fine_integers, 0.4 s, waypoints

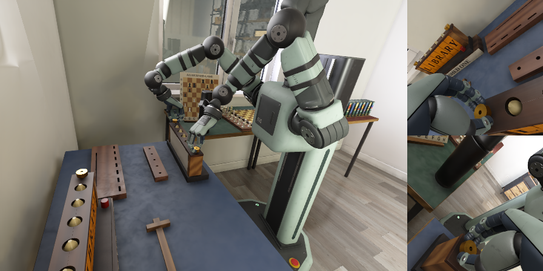R 455 -211 131, 0 1 -100, -99 -12 0, 15, tips 13 25 104, 20 52 105, 5 54 105, -8 34 54. L 409 62 132, 0 0 -100, -80 -59 0, 16, tips 14 -26 104, 20 -53 104, 5 -55 104, -8 -34 53. Base. Camera 562 669 463, -25 -88 -41, -97 23 10
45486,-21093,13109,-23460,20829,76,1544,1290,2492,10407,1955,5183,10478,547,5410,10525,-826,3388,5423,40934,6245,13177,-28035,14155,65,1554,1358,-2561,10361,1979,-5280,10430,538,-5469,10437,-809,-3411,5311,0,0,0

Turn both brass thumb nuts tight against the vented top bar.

45345,-21076,13106,-13848,28145,67,44,1412,3892,9985,1888,4734,10344,467,4597,10187,-825,3388,5103,40955,6160,13215,-20624,23662,124,54,1363,-4114,9884,1856,-4703,10320,525,-4791,10157,-809,-3411,5030,-5,-3,0
